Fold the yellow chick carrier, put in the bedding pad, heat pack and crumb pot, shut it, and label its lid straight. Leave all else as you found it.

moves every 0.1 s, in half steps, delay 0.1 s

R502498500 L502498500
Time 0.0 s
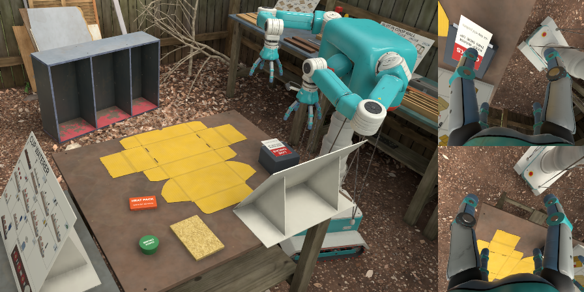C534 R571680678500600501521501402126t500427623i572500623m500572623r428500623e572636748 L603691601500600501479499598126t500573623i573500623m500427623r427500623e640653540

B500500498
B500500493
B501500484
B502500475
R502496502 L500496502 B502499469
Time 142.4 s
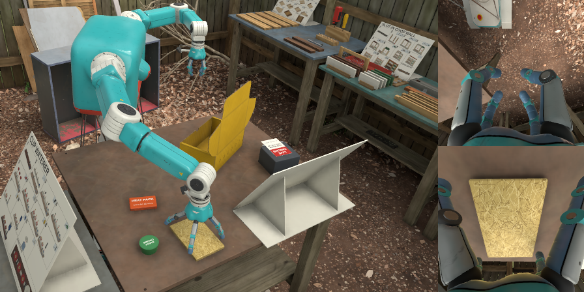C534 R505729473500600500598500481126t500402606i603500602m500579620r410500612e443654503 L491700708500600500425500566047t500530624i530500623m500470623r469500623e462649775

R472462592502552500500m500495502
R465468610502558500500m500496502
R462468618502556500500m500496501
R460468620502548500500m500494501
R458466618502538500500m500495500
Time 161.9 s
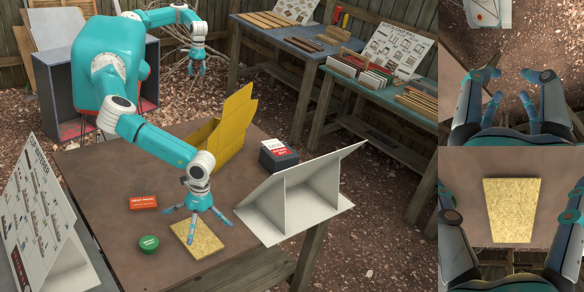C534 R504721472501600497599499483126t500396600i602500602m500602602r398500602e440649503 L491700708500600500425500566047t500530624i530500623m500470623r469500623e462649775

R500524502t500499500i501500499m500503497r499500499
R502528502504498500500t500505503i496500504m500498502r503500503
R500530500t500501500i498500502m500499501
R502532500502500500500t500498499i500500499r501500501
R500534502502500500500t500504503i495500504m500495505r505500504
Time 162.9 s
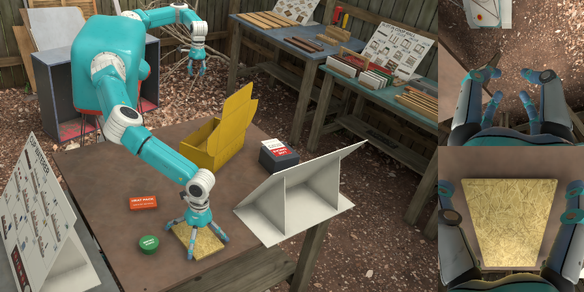C534 R505736472500600500599500484126t500405607i595500609m500596609r405500609e445658504 L491700708500600500425500566047t500530624i530500623m500470623r469500623e462649775

Rt500502502i494500505m500499501r506500505
Rt500505504i495500503m500499500r505500503
hold
Rt500505504i497500501m500498501r502500501
Rt500505504i496500502m500496502r503500502
Ri495500504m500495503r505500504
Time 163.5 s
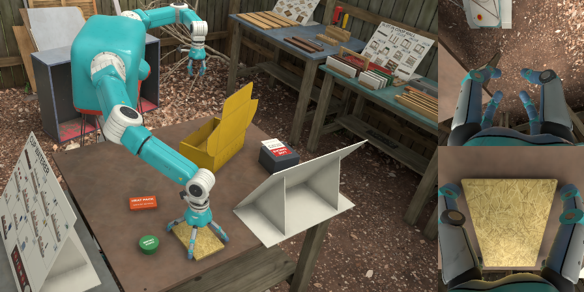C534 R505736472500600500599500484126t500409611i590500612m500595609r411500612e444658504 L491700708500600500425500566047t500530624i530500623m500470623r469500623e462649775

Rt500505504i495500504m500495503r505500504
Rt500505503i496500503m500495503r506500504
Rt500505504i495500504m500495504r507500505
Rt500499500i499500500m500495504r507500504
Rt500499499m500495504r507500504
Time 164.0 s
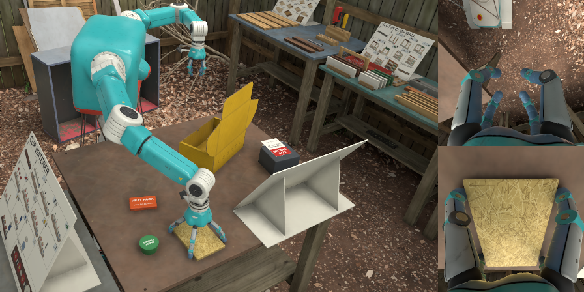C534 R505736472500600500599500484126t500417617i584500616m500588614r417500617e444658504 L491700708500600500425500566047t500530624i530500623m500470623r469500623e462649775

Rm500494504r502500501
Rt500506503i493500504m500495503r508500504
Rt500510505i487500507m500488505r515500506
Rt500514506i480500508m500481507r523500508
hold
Rt500511505i482500507m500483507
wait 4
Rm500482508
hold
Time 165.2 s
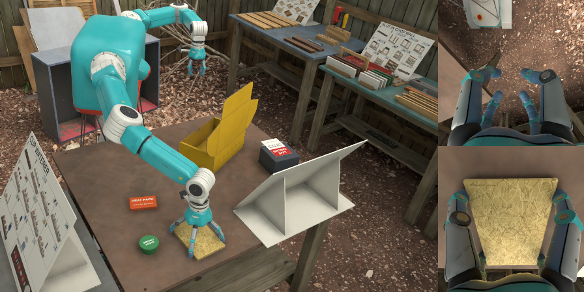C534 R505735472500600500599500484126t500419618i581500618m500583617r421500619e444658504 L491700708500600500425500566047t500530624i530500623m500470623r469500623e462649775

hold
R498474500
R498448504500502500500
R493438522500514500500
R481446547500528500500t500510504i483501506r521501507
R469458576500544500500i484501506r521501507
R459468602502556500500i484501506r521501507
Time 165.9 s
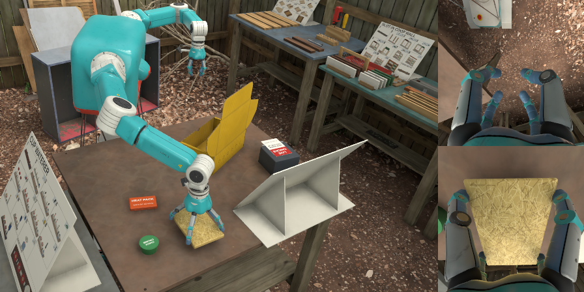C534 R503725477500600499596500473126t500419618i581500618m500583617r421500619e439648502 L491700708500600500425500566047t500530624i530500623m500470623r469500623e462649775

R456472615502560500500i484501507r521501507
R456470617502556500500i484501507m500481508r521501507
R456466617502546500500i483501507r521501507
R456462617502534500500i483501506r521501507
R456460615502520500500i483501506r521502507
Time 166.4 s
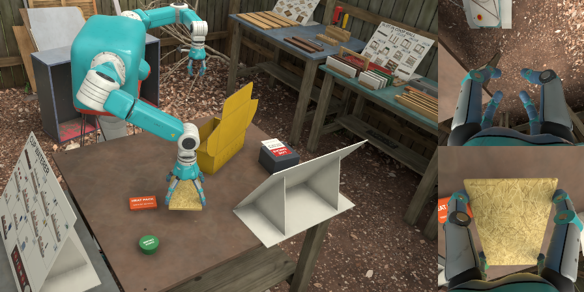C534 R492717507500600499572499431126t500419618i581500618m500583617r421500619e428630504 L491700708500600500425500566047t500530624i530500623m500470623r469500623e462649775

R462460614502510500500i484502506r521502507
R477464611502506500500i484502506r521502507
R493470608502508502500i484502506r521502507
R513480603502512502500t500509504i484502506r521502507
R530488598502518500500i484502506r521502507
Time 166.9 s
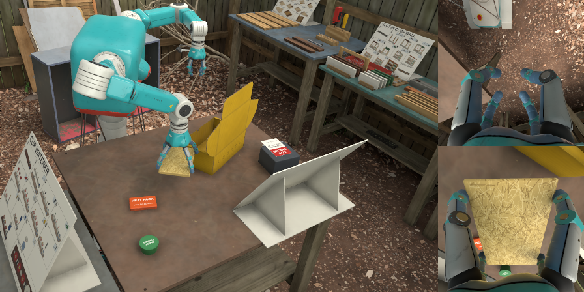C534 R484708534500600499564499423126t500419618i581500618m500583617r421500619e427626505 L491700708500600500425500566047t500530624i530500623m500470623r469500623e462649775

R546494595502522500500i484502506r521502507e596598500
R556498594500522500500i484502506m500480507r521502507
R562500594500522500500i484502507m500480508r521502507
R560500594502524500500i484502507r521502507
R560500594500524500500i484502507r521502507
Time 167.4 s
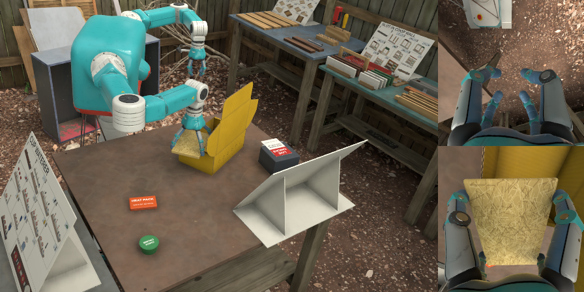C534 R497707563500600500547500412126t500419618i581500618m500583617r421500619e452651507 L491700708500600500425500566047t500530624i530500623m500470623r469500623e462649775

R560500594500524500500i484502506r521502507
R560500592500524500500i484502506r521502507
R554500586500522500500i484502506r521503507
R532500554500514498500i485502506r521503507 L498498500
Ri485502506r521503507
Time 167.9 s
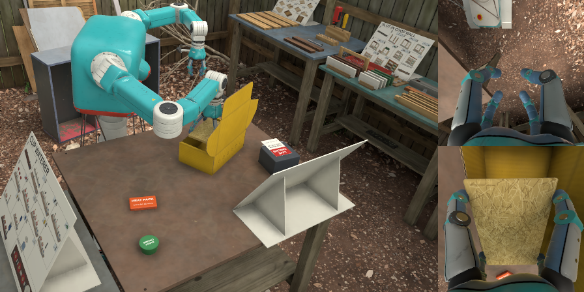C534 R512708586499600500529500404126t500419618i581500618m500583617r421500619e477663527 L491700708500600500425500566047t500530624i530500623m500470623r469500623e462649775

R498496500i485503506m500479508r521503507
Ri485503506r521503507
R500500500i485503506r521503507
R504514496i485503506r521503507
R509532493i485503506r521503507
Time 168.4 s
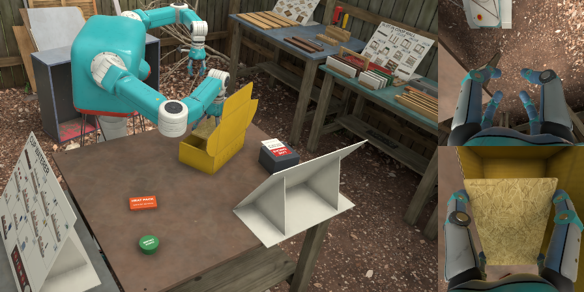C534 R515708591500600500525500403126t500419618i581500618m500583617r421500619e479663529 L491700708500600500425500566047t500530624i530500623m500470623r469500623e462649775

R506548494t500508504i485503506r521503507
R502558498i485503506r522503507
R500564500i485503506r521503507
R498564500i485503506r521503507
R498556500i485503506m501478508r521503507
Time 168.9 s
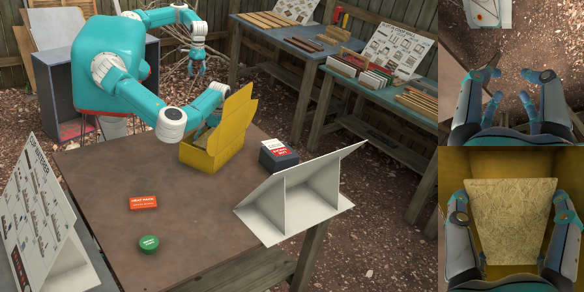C534 R516720590500600500525500403126t500419618i581500618m500583617r421500619e478670529 L491700708500600500425500566047t500530624i530500623m500470623r469500623e462649775

R498548500i485503506m501478508r521503507
R498538500i485503506m501478508r521503507
R498528500t500506503i489502505m500484507r516502506
R500514500t500502501i496501502m500495503r505501503
Rt500499500i501500500m500501500r499500500
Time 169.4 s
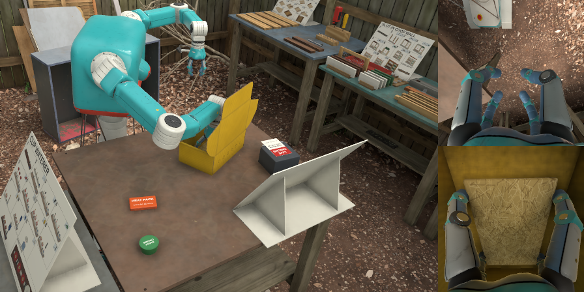C534 R516735590500600500525500403126t500419618i581500618m500583617r421500619e476677530 L491700708500600500425500566047t500530624i530500623m500470623r469500623e462649775

Rt500498499i502500499m500502499r499500499
Rt500497498i503500498m500502498r498500498
Rt500496497i504500497m500503497r497500497
Rt500491493i509500493m500508494r489500492
Rt500493494i507500495m500509494r489500492
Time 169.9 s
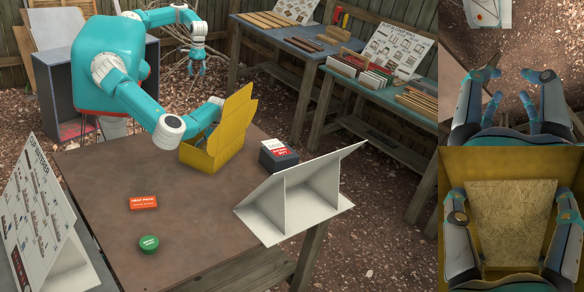C534 R516735590500600500525500403126t500415616i585500616m500587614r417500617e476677530 L491700708500600500425500566047t500530624i530500623m500470623r469500623e462649775

R498496500i504500497m500504497r493500495
Rt500500499m500499500
Rm500498501r499500500
hold
hold
Rr501500500
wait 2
R498464500
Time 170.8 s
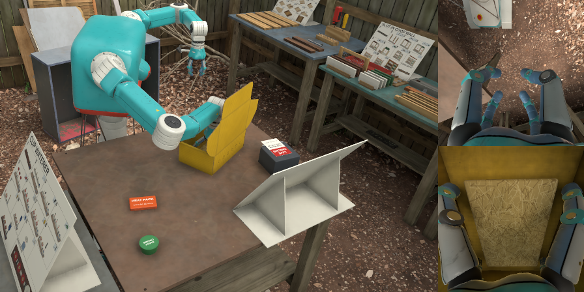C534 R516735590500600500525500403126t500409610i591500611m500591611r409500611e476677530 L491700708500600500425500566047t500530624i530500623m500470623r469500623e462649775

R498430500e509462493
R498402502
R494394498t500502502i498500501m500499501r501500501
R479406477500496500500t500501501i496500503m500496503r504500503
R461428451500488500500t500501501
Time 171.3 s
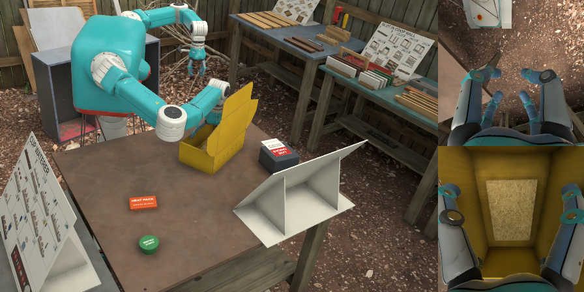C534 R516717590500600500525500403126t500409611i591500611m500591611r410500612e478668528 L491700708500600500425500566047t500530624i530500623m500470623r469500623e462649775

R439460422500480500500t500503503i496500503m500496503r504500503
R424484401500476502500i495500504m500495504r505500504
R417494392500474502500t500504503i495500504m500495504r505500504
R417494390500474500500t500505504i494500504m500494504r506500504
R419496390500474500500t500505504i493500504m500494504r506500504
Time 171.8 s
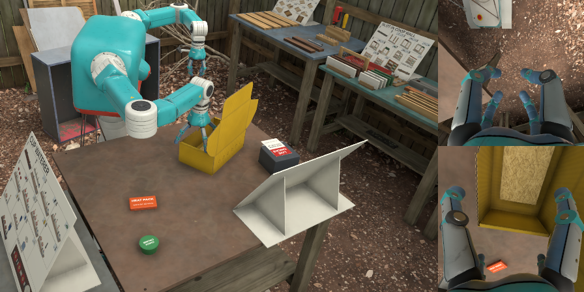C534 R497707565500600500544500410126t500414615i584500617m500584617r417500617e457655510 L491700708500600500425500566047t500530624i530500623m500470623r469500623e462649775

R425500389500476500500t500508505i493500504m500493504r507500504
R445516388500482500500t500506503m500493503r507500503
R465532387498488500500t500509505i495500503m500493503r507500503
R475542386498488500500t500508503i495500502
R471544390500484500500t500509503i495500502m500493502r507500502
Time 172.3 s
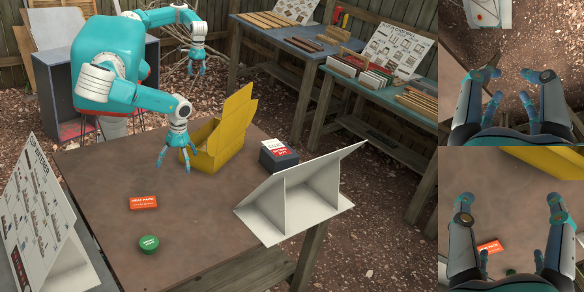C534 R483712535500600500559500419126t500425622i575500622m500574622r426500622e427626505 L491700708500600500425500566047t500530624i530500623m500470623r469500623e462649775

R445530398500474500500t500507501i496500501m500493501r507500501e465456518
R418514404498464500500t500506500i493500500m500494500
R402504411498456500500t500502500m500495500r504500500
R401500419498456500500t500502500i495500500m500496500r504500500
R437498450500472500500i496500500
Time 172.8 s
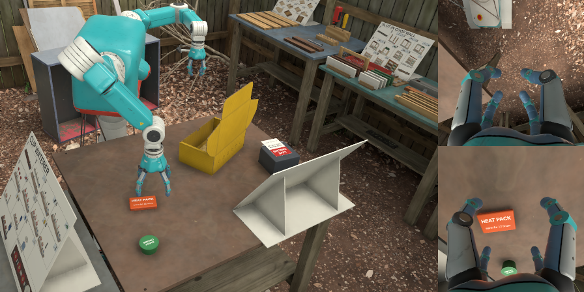C534 R466718511500600500578500437117t500435623i567500623m500565623r434500623e416612511 L491700708500600500425500566047t500530624i530500623m500470623r469500623e462649775

R479498483500490500500i498500501m500499500r499500500
R498498498t500502501i492500502m500493501r506500501
Rt500501500i499500500m500499500r501500500
R500502502t500503501i494500501m500494501r506500501
R500524504500498500500t500500499i502500499m500503499r498500499
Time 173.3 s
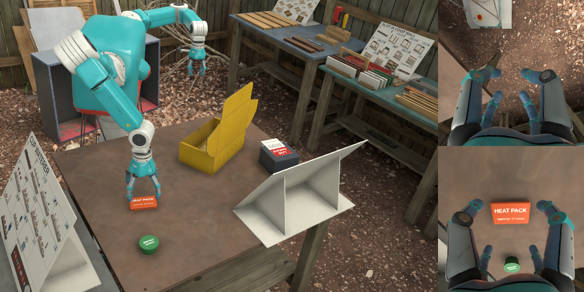C534 R458718504500600500585500447110t500437624i561500624m500560624r439500624e413609513 L491700708500600500425500566047t500530624i530500623m500470623r469500623e462649775

R502548504500494500500
R500554504
R500548504500498500500m500502500
R498538502i501500500
R500532500
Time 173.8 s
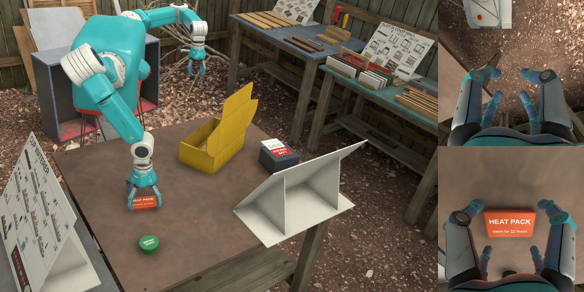C534 R459730505500600500586500450112t500437623i562500623m500563623r437500623e418616509 L491700708500600500425500566047t500530624i530500623m500470623r469500623e462649775

R498518500
hold
R498498500
Rt500505500i496500500m500496500r504500500
R500498500t500506500i495500500m500495500r505500500
